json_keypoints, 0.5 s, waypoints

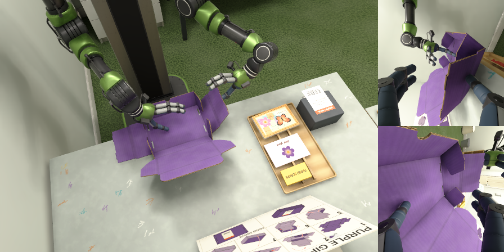R 479 56 74, 18 81 -56, 1 56 83, 120, tips 0 -69 145, 12 68 147, -12 68 147. L 451 231 122, 14 -98 -16, 0 16 -99, 96, tips 0 57 146, 12 -55 147, -12 -56 146. Base. Camera 1008 31 974, -47 7 -88, 29 95 -8
{"right": {"points": [457.4, -41.0, 141.1, 478.5, 17.1, 16.7, 479.6, 95.8, 132.2], "thumb": [0.0, -69.3, 145.4], "index": [11.5, 67.7, 146.9], "middle": [-11.5, 67.5, 146.9]}, "left": {"points": [434.0, 348.2, 141.2, 451.5, 240.3, 65.1, 451.1, 221.7, 179.4], "thumb": [0.0, 57.3, 145.7], "index": [11.5, -55.4, 146.9], "middle": [-11.5, -55.7, 146.5]}, "base": [0.0, 0.0, 0.000]}

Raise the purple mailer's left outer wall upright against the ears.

{"right": {"points": [456.4, -44.6, 129.5, 477.0, 12.9, 2.9, 478.0, 94.1, 124.3], "thumb": [0.0, -96.6, 131.5], "index": [11.5, 67.8, 146.9], "middle": [-11.5, 67.7, 146.9]}, "left": {"points": [434.6, 331.9, 96.5, 453.0, 208.2, 51.8, 452.0, 219.7, 165.4], "thumb": [0.0, 55.3, 145.7], "index": [11.5, -55.8, 146.8], "middle": [-11.5, -55.9, 147.0]}, "base": [-0.1, 0.0, 0.000]}
